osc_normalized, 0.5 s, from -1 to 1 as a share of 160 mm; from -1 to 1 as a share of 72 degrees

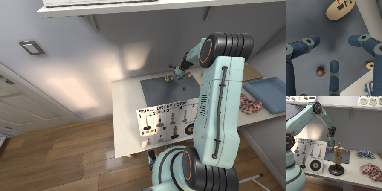R 589 -230 108, 31 -2 -95, 41 -90 16, 55, tips 0 -36 147, 31 18 146, -30 18 146. Base. Camera 42 194 725, 55 -13 -82, -22 -97 0

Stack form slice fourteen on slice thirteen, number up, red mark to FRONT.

[0.466, 0.180, -0.268, -0.006, -0.042, 0.014, 0.22, 0.000, 0.000, 0.000, 0.000, 0.000, 0.000, 0.000, 0.000, 0.000, 0.000, 0.000, 0.000]
